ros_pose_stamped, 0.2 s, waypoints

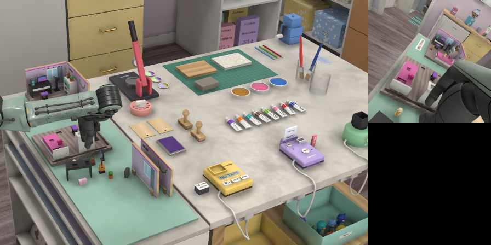R 523 81 870, -8 5 -100, -8 99 6, 7, tips 19 38 148, 21 75 151, 8 53 90, -13 48 79. Camera 251 -1519 1951, 30 79 -53, 95 -32 5
pose: {position: {x: 0.5233, y: 0.0809, z: 0.8698}, orientation: {x: 0.043, y: -0.998, z: -0.028, w: 0.037}}
gripper: {position: 0.0067}
thumb: {thumb_x: 0.0193, thumb_y: 0.0379, thumb_z: 0.1485}
index: {index_x: 0.0208, index_y: 0.0748, index_z: 0.1505}
middle: {middle_x: 0.0082, middle_y: 0.0526, middle_z: 0.0898}
ring: {ring_x: -0.0134, ring_y: 0.0485, ring_z: 0.0793}

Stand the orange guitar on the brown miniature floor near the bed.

pose: {position: {x: 0.5570, y: 0.0421, z: 0.8609}, orientation: {x: 0.040, y: -0.991, z: -0.010, w: 0.124}}
thumb: {thumb_x: 0.0191, thumb_y: 0.0380, thumb_z: 0.1485}
index: {index_x: 0.0206, index_y: 0.0746, index_z: 0.1505}
middle: {middle_x: 0.0081, middle_y: 0.0527, middle_z: 0.0899}
ring: {ring_x: -0.0134, ring_y: 0.0483, ring_z: 0.0786}
